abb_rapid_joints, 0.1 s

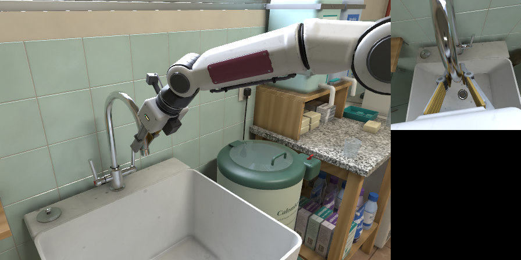R joints -20 32 75 -13 34 19, 738 220 540, 64 10 -77, 15 -99 0, 22. Camera 118 549 877, 70 -59 -40, -64 -77 0
MoveAbsJ [-19.6,32.4,75.2,-12.9,33.6,19.1], vmax, fine, tool0;
g_MoveTo 21.8;

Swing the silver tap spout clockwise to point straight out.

MoveAbsJ [-20.9,33.0,74.3,-14.8,34.4,22.1], vmax, fine, tool0;
g_MoveTo 16.9;
